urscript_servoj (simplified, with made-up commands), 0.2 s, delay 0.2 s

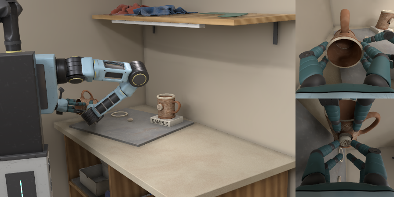R joints 59 84 -123 136 123 78 -43, 408 -319 907, 98 -13 -13, 10 -21 97, 24, tips 18 -19 131, 19 21 131, -19 12 129, -19 -12 129. L joints 22 -4 -53 87 38 -29 68, 458 -245 923, 40 -89 -23, -91 -41 0, 71, tips 19 43 131, 19 -45 131, -19 -47 131, -19 45 131. Torso joints 689. Base. Camera -1690 -240 1463, 96 -16 -24, -18 -98 -4
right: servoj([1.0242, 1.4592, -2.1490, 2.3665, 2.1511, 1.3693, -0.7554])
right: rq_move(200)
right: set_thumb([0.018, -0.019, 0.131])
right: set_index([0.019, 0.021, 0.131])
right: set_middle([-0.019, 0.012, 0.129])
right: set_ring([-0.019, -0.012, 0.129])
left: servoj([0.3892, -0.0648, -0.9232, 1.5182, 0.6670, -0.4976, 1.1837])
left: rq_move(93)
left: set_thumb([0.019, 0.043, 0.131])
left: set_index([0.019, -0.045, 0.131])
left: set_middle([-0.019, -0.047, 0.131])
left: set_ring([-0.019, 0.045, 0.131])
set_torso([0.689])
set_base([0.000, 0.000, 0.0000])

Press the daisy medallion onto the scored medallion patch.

right: servoj([1.0122, 1.4294, -2.1000, 2.3558, 2.1972, 1.3652, -0.7759])
right: rq_move(235)
right: set_thumb([0.018, -0.015, 0.130])
right: set_index([0.019, 0.013, 0.129])
left: servoj([0.3880, -0.0628, -0.9242, 1.5209, 0.6707, -0.4914, 1.1811])
left: rq_move(127)
left: set_thumb([0.019, 0.005, 0.121])
left: set_index([0.020, 0.014, 0.109])
left: set_middle([-0.018, 0.014, 0.109])
left: set_ring([-0.018, -0.014, 0.109])
set_base([0.000, 0.000, 0.0001])
